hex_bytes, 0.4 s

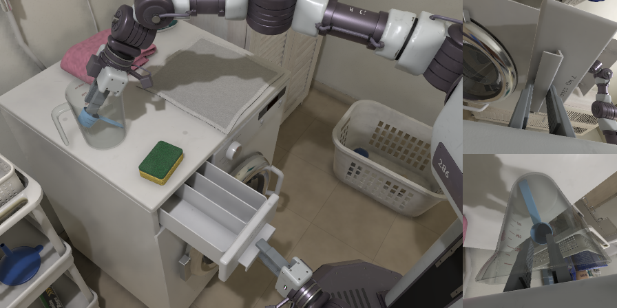R -289 660 669, -53 83 -18, 32 0 -95, 24. L 104 846 433, -66 0 75, 0 -100 0, 24. Camera 860, 4 77 64, 100 -5 0

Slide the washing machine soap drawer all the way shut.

810807617800800800C467FB801815800800800FDB
